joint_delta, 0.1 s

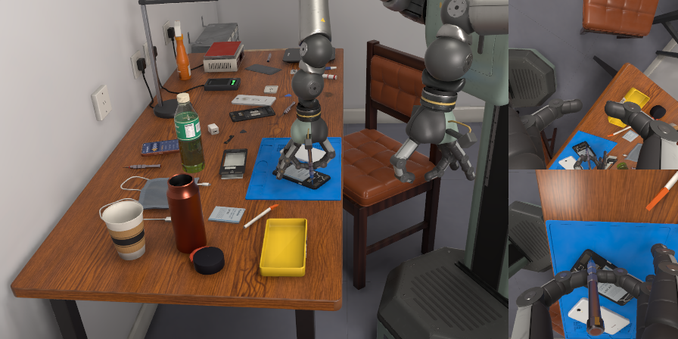R joints 121 13 -138 107 -45 18 -156, 501 -98 62, 0 -1 -100, 91 -42 0, 5, tips 0 -13 129, 23 81 144, 0 10 130, -23 81 144. L joints 137 55 -123 125 -77 15 -25, 473 287 217, 18 1 -98, 98 -2 18, 26, tips 0 23 129, 23 -102 129, 0 -21 131, -23 -102 129. Torso joints 629. Base. Camera 1066 996 770, -30 -81 -49, -92 39 -8

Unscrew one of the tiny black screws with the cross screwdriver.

R495514522500473500510495t500520486i500501500m500467464r500501500 L500500500500500500500501t500501500i500500500m500500500 B500500500
